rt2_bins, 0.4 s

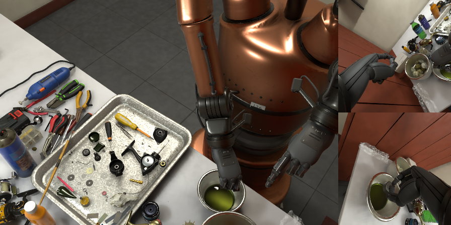R 455 129 86, 5 7 -100, 58 81 9, 1, tips 15 28 90, 15 46 92, 5 37 56, -9 35 50. L 444 231 262, 14 0 -99, -99 0 -14, 0, tips 28 -65 79, 24 -92 102, 4 -34 54, -9 -32 49. Camera 825 258 848, -46 -40 -79, -65 76 -1

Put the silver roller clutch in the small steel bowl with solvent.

0 131 129 121 128 128 128 255 128 128 128 128 128 128 128 128 128 128 128 128 128 128 128 128 128 128 255 128 128 128 128 128 128 128 128 128 128 128 128
